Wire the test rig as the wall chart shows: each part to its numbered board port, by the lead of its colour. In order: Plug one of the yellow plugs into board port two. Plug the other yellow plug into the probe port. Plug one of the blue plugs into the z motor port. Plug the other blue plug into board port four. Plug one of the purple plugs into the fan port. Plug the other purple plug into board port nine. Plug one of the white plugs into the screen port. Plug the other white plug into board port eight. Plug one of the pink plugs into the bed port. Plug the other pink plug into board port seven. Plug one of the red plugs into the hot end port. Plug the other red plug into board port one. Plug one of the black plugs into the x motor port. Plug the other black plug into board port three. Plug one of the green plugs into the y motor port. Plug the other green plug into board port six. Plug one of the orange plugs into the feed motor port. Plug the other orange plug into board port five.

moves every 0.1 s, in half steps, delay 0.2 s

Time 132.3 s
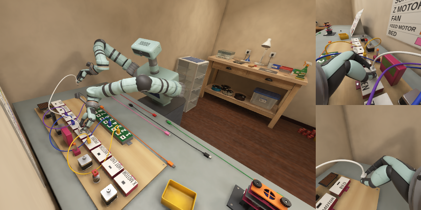C530 R378600470453571447425500566005t513526604i513549605m506538553e394553544 L420625385455569444422501563004t515473605i514450605m505463553e490570423

L500496496528500478500t502469484i506531482
L500498496528500476500m500500499
L500500498528500476500
L502502498528500478500
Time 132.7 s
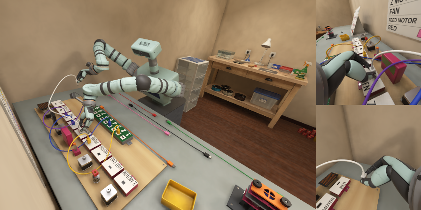C530 R378600470453571447425500566005t513526604i513549605m506538553e394553544 L420625384466583456422501563003t515472604i514450605m505463553e488571425

L502512500519502487500
L504522500
L504526500502500498500
L502528500
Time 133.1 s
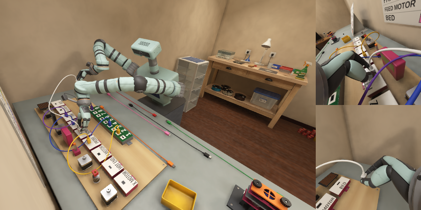C530 R378600470453571447425500566005t513526604i513549605m506538553e394553544 L420626385476592470423501564003t516472604i513450605m505463552e485575428

L500526498
hold
L502506498
L502498500
